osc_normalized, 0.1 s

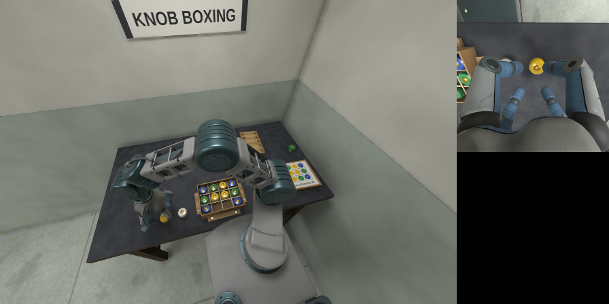R 300 342 90, 0 -3 -100, 74 67 -2, 54, tips 0 -36 157, 37 0 158, 0 37 158, -37 0 157. Base. Camera 13 141 740, 61 -19 -77, -30 -95 0

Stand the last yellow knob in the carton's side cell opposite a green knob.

[0.002, 0.019, -0.009, 0.000, 0.000, 0.000, 0.32, 0.000, 0.000, 0.000, 0.000, 0.000, 0.000, 0.000, 0.000, 0.000, 0.000, 0.000, 0.000, 0.000, 0.000, 0.000]
